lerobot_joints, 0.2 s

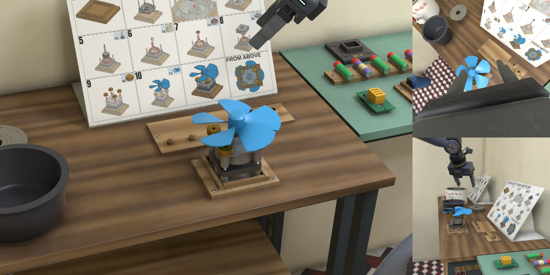R joints 29 13 95 39 53 108, 504 -116 268, 57 26 -78, 42 -91 0, 70. Torso joints 460. Base. Camera -61 797 772, 49 -66 -56, -80 -60 1
{"j1.pos": 28.7, "j2.pos": 12.9, "j3.pos": 95.5, "j4.pos": 38.6, "j5.pos": 53.1, "j6.pos": 107.8, "grip.pos": 64, "t1.pos": 460.2, "forward.pos": 0.0, "left.pos": 0.0, "turn_left.pos": 0.0}

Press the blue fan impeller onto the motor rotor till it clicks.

{"j1.pos": 28.5, "j2.pos": 12.9, "j3.pos": 95.6, "j4.pos": 38.6, "j5.pos": 52.9, "j6.pos": 107.8, "grip.pos": 64, "t1.pos": 460.2, "forward.pos": 0.1, "left.pos": 0.0, "turn_left.pos": 0.0}
